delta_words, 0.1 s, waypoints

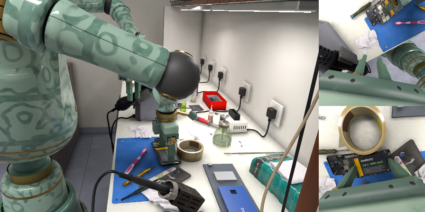R 36 448 720, 4 100 1, 25 0 -97, 90. L -91 312 888, 0 100 0, -61 0 -80, 30. Base. Camera 1234, 1 37 93, 100 -2 0

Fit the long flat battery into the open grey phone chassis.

R right 0 tipright 1 L right 0 tipaway 0 B500500500
